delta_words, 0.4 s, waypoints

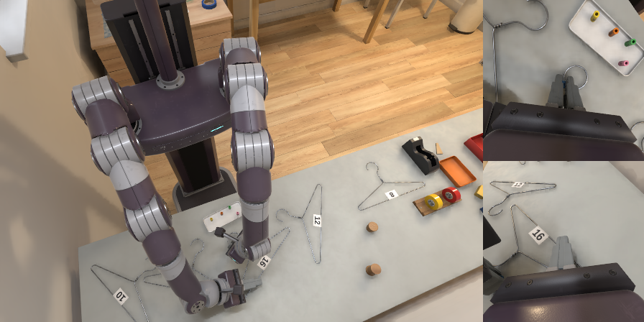R 39 920 89, 80 56 21, 26 0 -97, 0. L -35 921 202, -30 93 20, 57 1 82, 9. Base. Camera 1739, -1 86 51, 100 1 0

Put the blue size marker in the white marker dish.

R up 3 away 2 tipleft 1 L left 3 up 38 away 20 tipaway 2 cw 7 tipleft 1 close 1 B500500500
